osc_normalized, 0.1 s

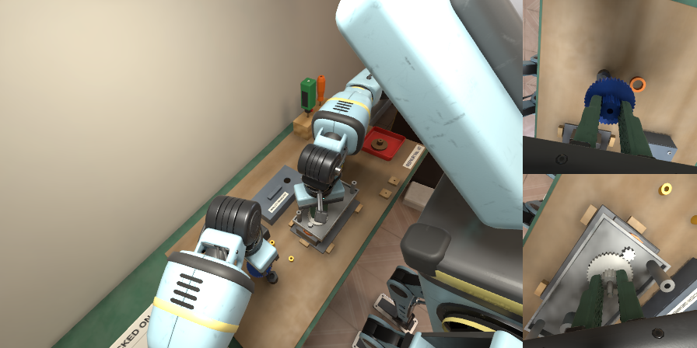R 380 45 108, -1 0 -100, 65 76 0, 17. L 402 256 170, 1 0 -100, 100 -1 1, 21. Base. Camera 210 320 706, 51 -37 -78, -74 -65 -17

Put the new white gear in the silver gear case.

[0.000, 0.000, -0.006, 0.000, 0.000, -0.042, 1.00, 0.000, 0.000, 0.000, 0.000, 0.000, 0.000, 1.00, 0.000, 0.000, 0.000]
